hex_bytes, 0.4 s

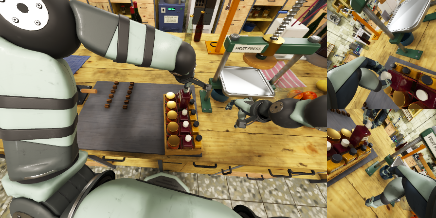R 275 414 246, 0 100 0, -3 0 100, 71, tips 13 -2 105, 20 81 106, 6 81 105, -9 34 55. L 100 385 371, 0 100 0, -36 0 -93, 17, tips 14 -23 104, 20 -53 106, 5 -52 105, -8 -36 47. Base. Head 13 56. Camera 621, 0 83 56, 100 0 0

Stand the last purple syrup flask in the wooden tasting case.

8188047FE8008008001EF8008008008008008008008008008008008007E77FE7FA800800800FA47E9802801800800800800800800800800800800800800800800
